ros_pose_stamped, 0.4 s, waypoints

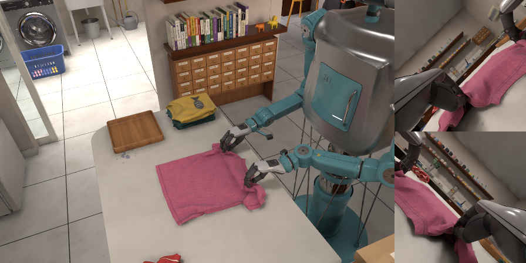R 465 -185 31, 62 4 -79, 78 9 62, 0, tips 18 45 122, 20 56 126, 4 51 124. L 468 26 32, 61 -5 -79, -78 11 -62, 0, tips 16 -45 122, 17 -58 125, 3 -52 123. Base. Camera 875 715 899, -24 -75 -61, -93 36 -7
right_pose: {position: {x: 0.4649, y: -0.1847, z: 0.0307}, orientation: {x: 0.634, y: 0.701, z: 0.234, w: 0.229}}
right_gripper: {position: 0.0000}
right_thumb: {thumb_x: 0.0181, thumb_y: 0.0449, thumb_z: 0.1224}
right_index: {index_x: 0.0202, index_y: 0.0563, index_z: 0.1259}
right_middle: {middle_x: 0.0042, middle_y: 0.0512, middle_z: 0.1239}
left_pose: {position: {x: 0.4679, y: 0.0262, z: 0.0316}, orientation: {x: -0.626, y: 0.709, z: -0.234, w: 0.227}}
left_gripper: {position: 0.0000}
left_thumb: {thumb_x: 0.0159, thumb_y: -0.0451, thumb_z: 0.1223}
left_index: {index_x: 0.0168, index_y: -0.0575, index_z: 0.1251}
left_middle: {middle_x: 0.0034, middle_y: -0.0521, middle_z: 0.1230}
base: {forward: 0.0000, left: 0.0000, turn_left: 0.000}

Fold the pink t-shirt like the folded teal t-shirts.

right_pose: {position: {x: 0.4491, y: -0.1931, z: 0.0243}, orientation: {x: 0.640, y: 0.709, z: 0.212, w: 0.206}}
right_thumb: {thumb_x: 0.0189, thumb_y: 0.0670, thumb_z: 0.1109}
right_index: {index_x: 0.0196, index_y: 0.0347, index_z: 0.1158}
right_middle: {middle_x: 0.0047, middle_y: 0.0443, middle_z: 0.1200}
left_pose: {position: {x: 0.4522, y: 0.0352, z: 0.0245}, orientation: {x: -0.633, y: 0.715, z: -0.213, w: 0.206}}
left_thumb: {thumb_x: 0.0183, thumb_y: -0.0679, thumb_z: 0.1106}
left_index: {index_x: 0.0199, index_y: -0.0375, index_z: 0.1161}
left_middle: {middle_x: 0.0043, middle_y: -0.0466, middle_z: 0.1204}
base: {forward: 0.0000, left: -0.0002, turn_left: 0.000}
